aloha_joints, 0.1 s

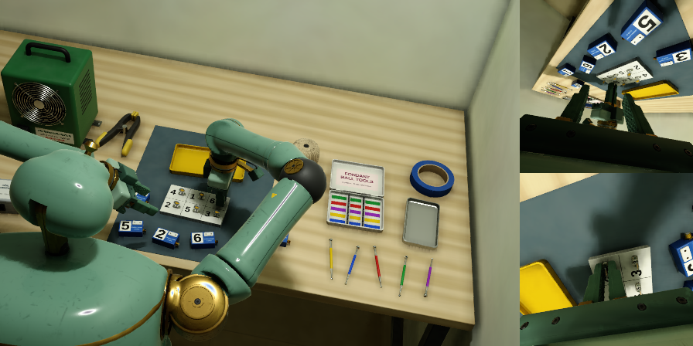R joints -52 144 53 90 132 -80 -15, 588 -240 25, -1 0 -100, -99 15 1, 8. L joints 124 21 -102 121 -125 51 -142, 466 -84 129, 30 -61 -73, 89 45 0, 52. Torso joints 179. Camera -572 -311 1310, 70 -1 -71, 7 -99 9
[2.171, 0.366, -1.778, 2.119, -2.180, 0.897, -2.481, 0.47, -0.900, 2.512, 0.917, 1.562, 2.309, -1.391, -0.268, 0.07, 0.179]

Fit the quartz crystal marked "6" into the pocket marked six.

[2.170, 0.366, -1.778, 2.118, -2.179, 0.896, -2.482, 0.47, -0.907, 2.516, 0.916, 1.559, 2.304, -1.384, -0.270, 0.05, 0.179]
